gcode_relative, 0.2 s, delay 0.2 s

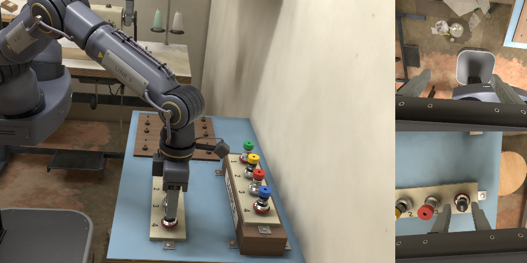R 492 -576 917, 0 0 -100, -2 -100 0, 36. L 356 205 1124, 0 0 -100, 0 -100 0, 110. Base. Camera 430 -1270 1451, 13 88 -46, 99 -9 11

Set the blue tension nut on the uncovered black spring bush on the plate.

T1 G91 G1 X4.5 Y45.9 Z3.5
T2 G91 G1 X-0.2 Y0.4 Z0.0
